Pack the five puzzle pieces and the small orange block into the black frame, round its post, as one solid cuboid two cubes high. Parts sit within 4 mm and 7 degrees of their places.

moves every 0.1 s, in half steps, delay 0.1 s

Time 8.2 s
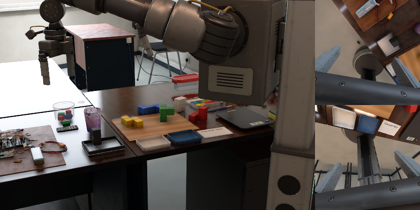C519 R501571610535590475559500581110e534479650 L419580551500600500542500591110e444504496

R503500504 L501500506
hold
R502500502
hold
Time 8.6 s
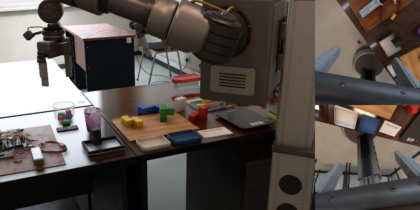C519 R501571610535590475558500581110e533479650 L419580551500600500541500591110e445504496

hold
hold
hold
R500502502500502500500 L500500498
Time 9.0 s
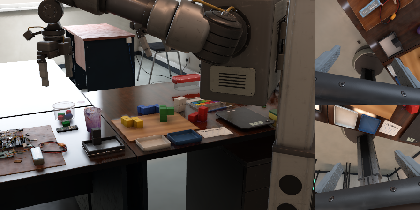C519 R501571610535590475558500581110e533479650 L419580550500600500541500591110e445504496

R498510512506512499500 L500500488e500492488
R496520525512524498485 L500500474e502480473
R494532541518536499500 L500498460e502476459
R493542556524546498475 L500498447e500476449
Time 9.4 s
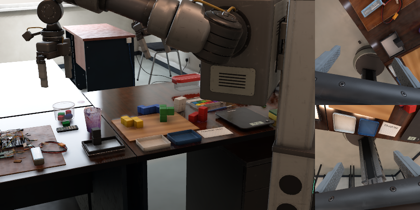C519 R500575615532592476570494571095e534481652 L419580546500600500541500591110e445501491

R491552570526552498500e502544540 L499498443e501476445
R490560577524552498485e504564554 L501500443e504476447
R489564583522552501500e509574557 L499500445e506476448
R489564585522554501485e512564549 L499500445e508476450
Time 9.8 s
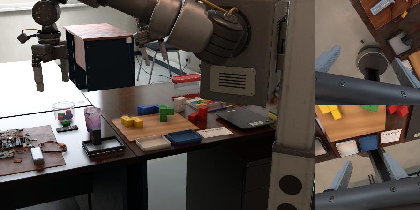C519 R497588633525595482593482534059e535492662 L419580533500600500541500591110e446496480

R491562582520554501500 L500498449e507484454
R490562580521554503500e514554536 L500498451
R488562579521554503500e514562536 L500500464
R488564579519554503500 L501500478
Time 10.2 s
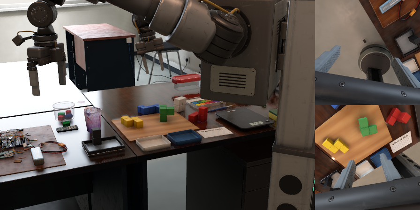C519 R496599647519597486598481498052e537504670 L419580524500600500541500591110e447494471

R488568581517556505500 L500500490
R488568579517556507500e514560526 L500500498
R490570575515556508500e516564526
R489574571515556508500e511566520
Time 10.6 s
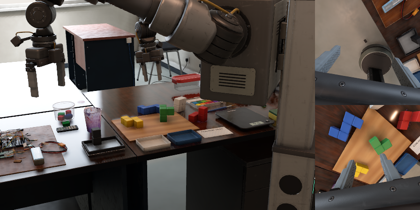C519 R493614663511599492590486458052e540517675 L419580523500600500541500591110e447494470

R488578565513556508500e508560515
R489580558511554508500
R493578544509552509500
R495570529509546509500
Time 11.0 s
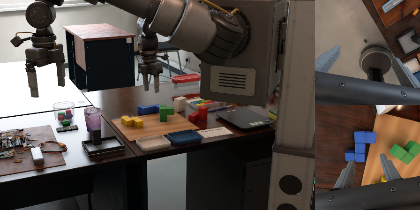C519 R492630675504600497567495426052e541529678 L419580523500600500541500591110e447494470

R494554515507534509500
R495536505505522505500
R498518500503510504500
hold
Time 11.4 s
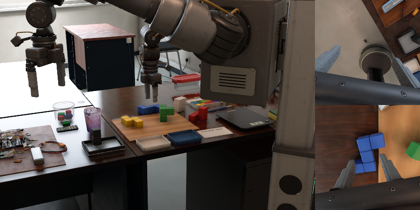C519 R491639677500600500553500415052e542535678 L419580523500600500541500591110e447494470

hold
hold
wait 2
R498500500
hold
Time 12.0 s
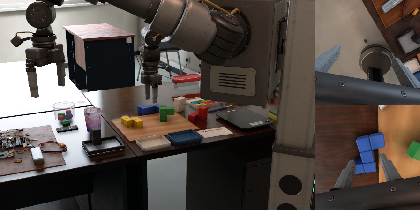C519 R491639677500600500553500415052e542535679 L419580523500600500541500591110e447494470

hold
hold
R498514498
R496528499500498500500
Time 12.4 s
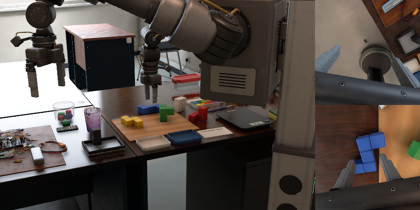C519 R491640677500600500553500415052e542536678 L419580523500600500541500591110e447494470

R498534498
R500534500
R500530500
R502526500
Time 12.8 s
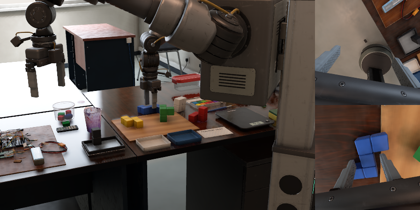C519 R490647677500600500554500416052e540541677 L419580523500600500541500591110e447494470

R500516500
R500510500
R500506500
hold
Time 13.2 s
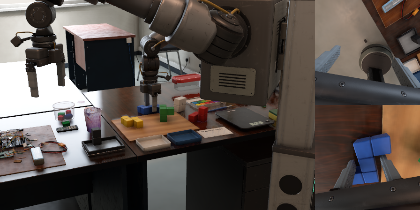C519 R490649677500600500554500416052e539542677 L419580523500600500541500591110e447494470

hold
R500498500500500500460
R500498500500500500460
R500500500500500500460
R500500500500500500464
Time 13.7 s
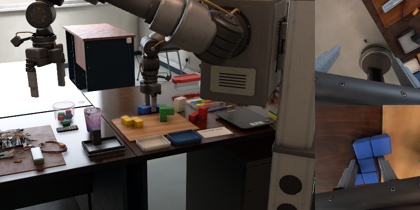C519 R490649677500600500554500416030e539542677 L419580523500600500541500591110e447494470

hold
hold
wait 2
R500484500
R500464498
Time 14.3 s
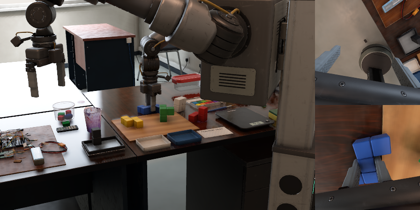C519 R490648677500600500554500416030e540542677 L419580523500600500541500591110e447494470

R496440490500510500500
R493424479500522500500
R483418456500536500500
R473420433498546498500
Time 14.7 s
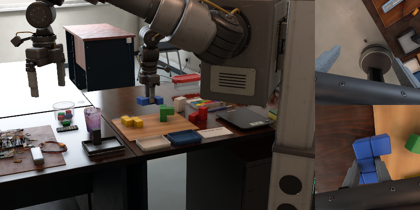C519 R489634673499600500541501409030e541534678 L419580523500600500541500591110e447494470

R464434415498550498500
R458450401500550498500e448476468
R457468395500548500500e441488461
R454476390500550500500e436488455
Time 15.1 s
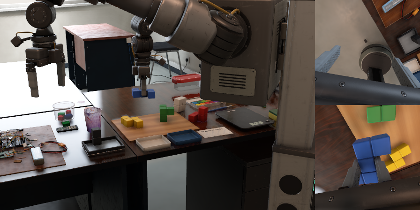C519 R480623654500600500507500400030e533529673 L419580523500600500541500591110e447495470

R456484389500550500500e431486446
R454488390500550500500e428490439
R456494391500550500500e434504440
R456498391498550500500e434498431
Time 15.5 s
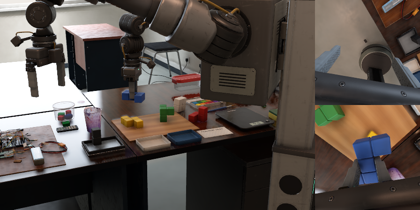C519 R471621631500600500471500404030e518528661 L419580523500600500541500591110e447494470

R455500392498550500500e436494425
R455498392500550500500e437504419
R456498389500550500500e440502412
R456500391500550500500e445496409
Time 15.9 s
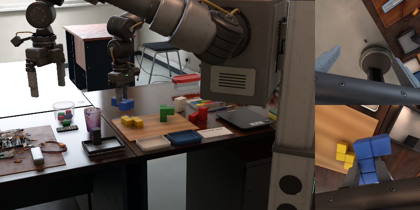C519 R462621608500600500439500421030e505528644 L419580523500600500541500591110e447494470

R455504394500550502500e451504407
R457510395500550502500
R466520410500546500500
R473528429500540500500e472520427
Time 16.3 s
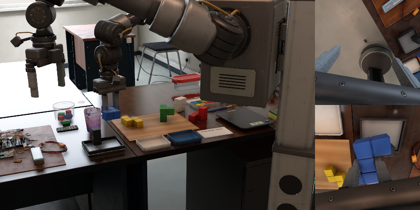C519 R453623587500600500415500447030e496531624 L419580523500600500541500591110e447495470

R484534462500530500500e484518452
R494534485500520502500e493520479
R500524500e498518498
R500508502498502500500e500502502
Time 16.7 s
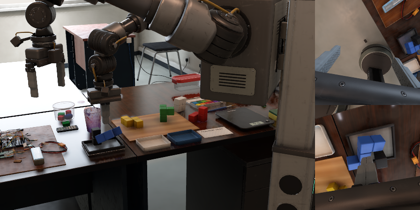C519 R451629582500600501408500461000e494535618 L419580523500600500541500591110e447494470

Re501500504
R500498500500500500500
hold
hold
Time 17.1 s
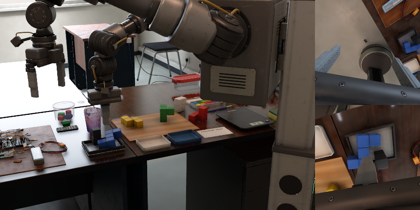C519 R451629582500600500408500461000e494535618 L419580523500600500541500591110e447494470

R500494500500512498500 B500500500
R502488502502526498528
R502486500502542498500
R502486500503552495540e496490488
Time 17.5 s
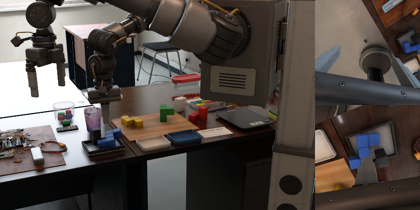C519 R451627582501600501403501476010e494535618 L419580523500600500541500591110e447494470

R502486502503558495540e495480483
R502484502505558495540e497476482 Le500498500
R504486501505556495540e498490486
R506488501505556495540e498490488
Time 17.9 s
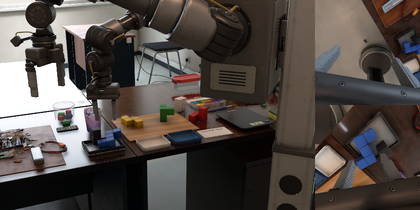C519 R452625582506600502402505518068e493532614 L419580523500600500541500591110e447495470

R507488503506556497540e500484488
R509498503508556497527e497492492
R508506501508556497500e498506486
R506512501508556497500e496504486
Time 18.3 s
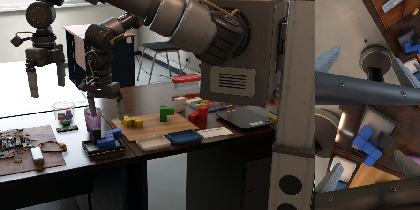C519 R454624583510599504420505560109e493530612 L419580523500600500541500591110e447494470

R504516501508556497500e496508485
R502512502508558497500
R504514501510558496500e495516483
R502514500510556498500e495514483
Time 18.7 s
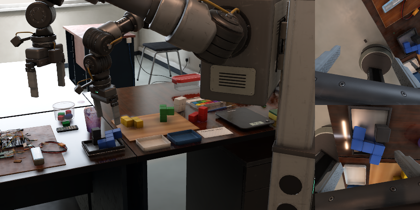C519 R454627583514599506451502587109e492533609 L419580523500600500541500591110e447494470

R502514500510550498500e495516483
R502512500508544499500e498512486
R502514502506534499500e496506488
R500512502504522499500e498506490
